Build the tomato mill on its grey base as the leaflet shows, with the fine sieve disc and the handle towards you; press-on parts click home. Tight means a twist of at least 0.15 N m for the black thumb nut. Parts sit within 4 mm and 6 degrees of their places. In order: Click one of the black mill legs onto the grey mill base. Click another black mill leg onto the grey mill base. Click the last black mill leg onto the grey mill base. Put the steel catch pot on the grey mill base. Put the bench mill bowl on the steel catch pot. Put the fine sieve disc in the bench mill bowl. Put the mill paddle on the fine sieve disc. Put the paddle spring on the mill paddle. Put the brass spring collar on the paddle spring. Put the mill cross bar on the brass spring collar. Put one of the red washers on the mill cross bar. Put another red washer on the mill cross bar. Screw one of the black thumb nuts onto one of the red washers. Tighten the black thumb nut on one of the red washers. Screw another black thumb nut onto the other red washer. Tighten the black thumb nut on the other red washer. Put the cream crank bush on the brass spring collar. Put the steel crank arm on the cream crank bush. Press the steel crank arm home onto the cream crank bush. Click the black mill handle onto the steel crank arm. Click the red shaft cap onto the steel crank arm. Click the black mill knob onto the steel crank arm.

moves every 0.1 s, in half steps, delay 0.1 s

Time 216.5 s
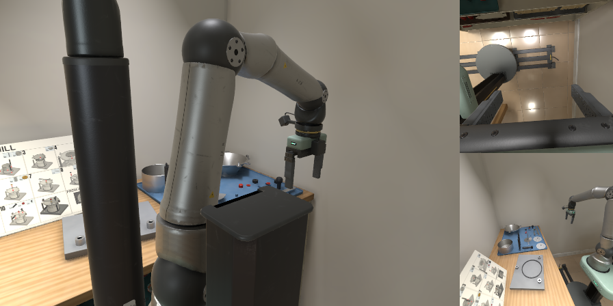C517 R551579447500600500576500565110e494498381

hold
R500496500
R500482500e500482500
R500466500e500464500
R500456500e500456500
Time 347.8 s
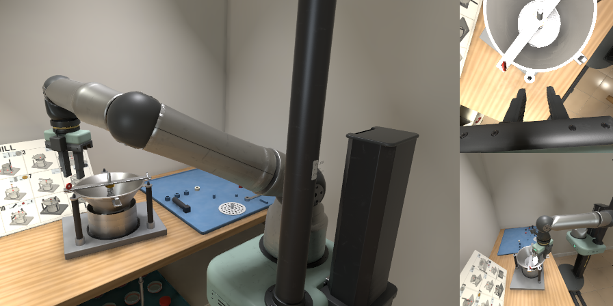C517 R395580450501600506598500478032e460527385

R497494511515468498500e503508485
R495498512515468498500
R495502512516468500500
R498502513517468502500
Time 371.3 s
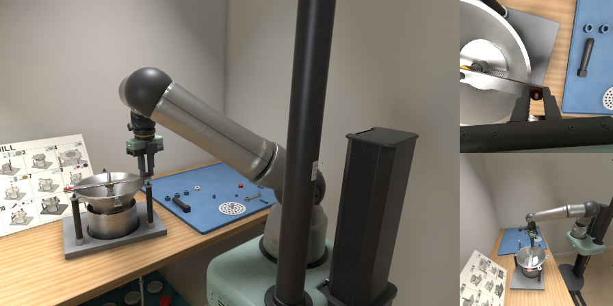C517 R433596493500600500567500575019e461517409

hold
hold
hold
hold
R501478502
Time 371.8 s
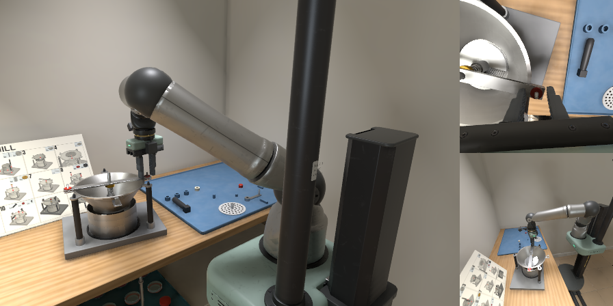C517 R433596493500600500567500575032e461517409

R506454506500498500500e509486500
R523448521500492500500
R543458540500484500508
R561478559500480500500e515478547
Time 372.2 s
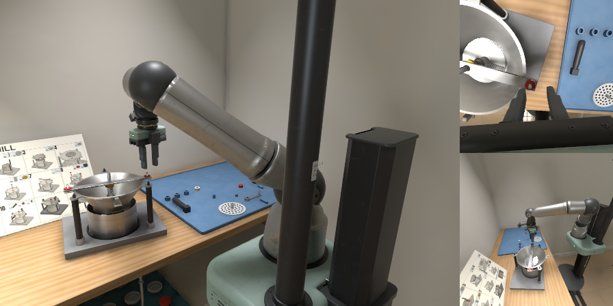C517 R438586498500600500562500579040e464512412

R572500570499476498500e509488557
R574518573500474500500e509492564
R574528573500472500500e508496567
R573530571500474500500e509502568
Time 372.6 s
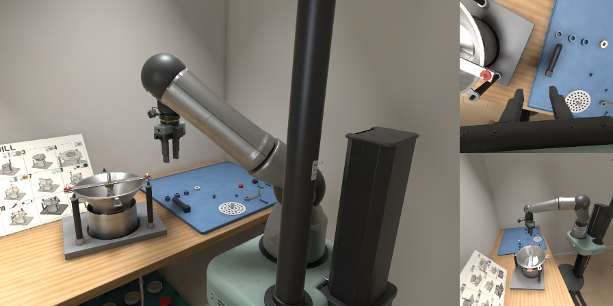C517 R454588514500600500545500590040e466510426

R572532570500474500500e512506569
R573534569500474500500e513508571
R573534571502474499500e516510573
R573534571502474499500e520514576
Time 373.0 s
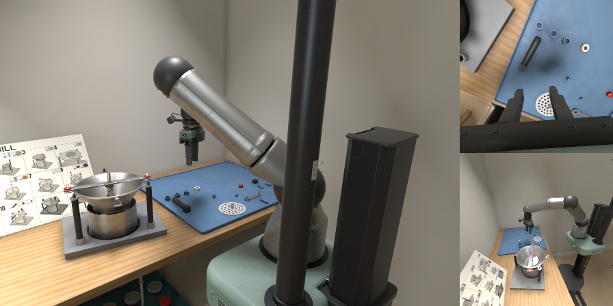C517 R470596529500600500526500597040e469512443

R573534571500476500500e523518577
R572532570501476502500e526518577
R572534570501474502500e529522576
R572534570502474499500e533526575
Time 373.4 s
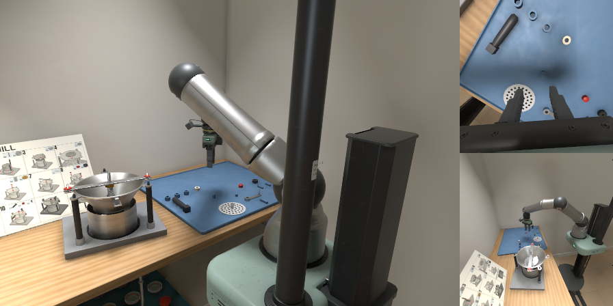C517 R487604545500600499506501600040e475517461

R573534571502474499500e538528575
R573532571500474500500e542530575
R572532570501476502500e546534573
R572534570501476502500e549540571
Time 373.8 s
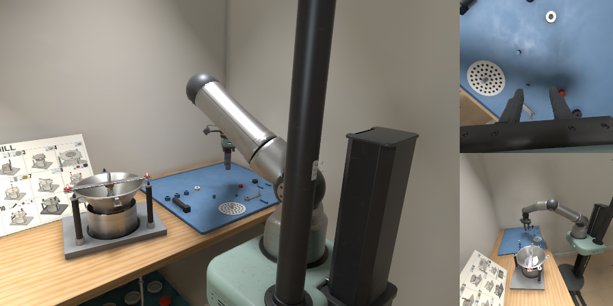C517 R503611561500600500486500599040e485524478

R573534569502474499500
R573534571502474499500
R573534571503474501500
R571532568501476502500e569554560
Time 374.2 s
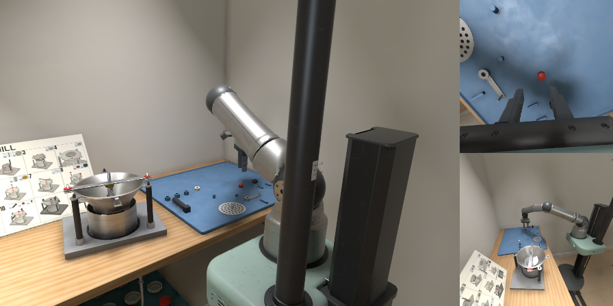C517 R520619577500600500466500594040e499534493

R565530562500478500500e566558552
R551524549502482499500e557546539
R535516533503488501500e542528525
R514506517e521514513
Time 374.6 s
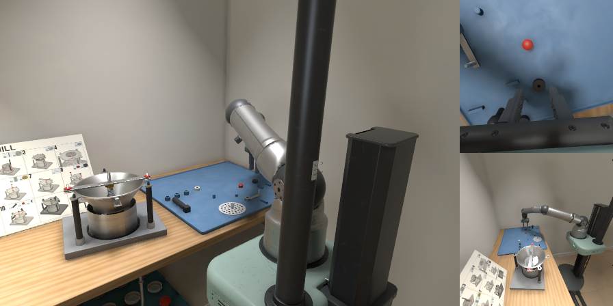C517 R531624588500600500453500588040e511545502

R503502505e502506503
R498500501500500500500e498500497
R499500498
hold
